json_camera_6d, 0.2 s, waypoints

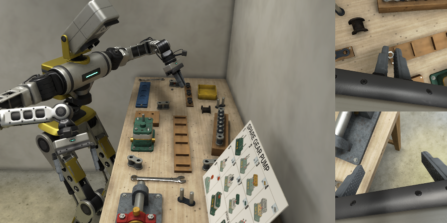R -293 202 1087, 29 95 -6, -85 23 -48, 110. L 75 -138 1636, 47 87 16, -47 40 -78, 12. Base. Camera 826, 2 -88 -47
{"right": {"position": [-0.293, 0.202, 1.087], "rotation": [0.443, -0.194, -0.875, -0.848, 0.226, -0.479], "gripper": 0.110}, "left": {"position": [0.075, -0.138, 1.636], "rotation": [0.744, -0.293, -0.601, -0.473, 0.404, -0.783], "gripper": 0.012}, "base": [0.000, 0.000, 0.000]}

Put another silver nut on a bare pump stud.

{"right": {"position": [-0.293, 0.202, 1.087], "rotation": [0.443, -0.194, -0.875, -0.848, 0.227, -0.479], "gripper": 0.110}, "left": {"position": [0.046, -0.112, 1.587], "rotation": [0.723, -0.266, -0.637, -0.526, 0.384, -0.759], "gripper": 0.000}, "base": [0.000, 0.000, 0.000]}
